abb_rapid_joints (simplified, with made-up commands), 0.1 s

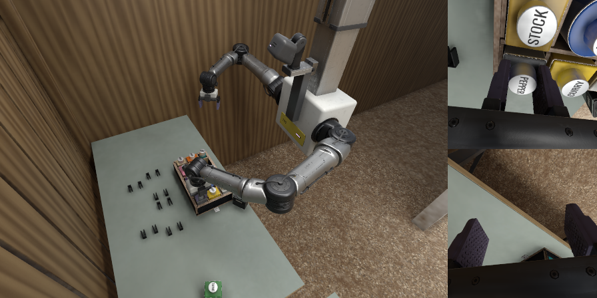R joints -34 100 33 124 97 -85 -19, 379 -419 173, 0 0 -100, -85 52 0, 94. L joints 90 25 -99 78 92 -82 -30, 610 124 100, 0 0 -100, -99 -11 0, 30. Torso joints 241. Camera 727 715 961, -26 -67 -70, -93 36 0
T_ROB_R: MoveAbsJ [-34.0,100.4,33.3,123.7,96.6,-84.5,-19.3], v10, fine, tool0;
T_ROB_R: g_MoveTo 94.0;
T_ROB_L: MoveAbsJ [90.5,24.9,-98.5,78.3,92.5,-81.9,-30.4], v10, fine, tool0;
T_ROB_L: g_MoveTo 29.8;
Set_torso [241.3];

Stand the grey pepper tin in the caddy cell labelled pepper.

T_ROB_L: MoveAbsJ [89.9,25.1,-98.6,78.7,91.6,-81.1,-30.1], v50, fine, tool0;
T_ROB_L: g_MoveTo 44.9;
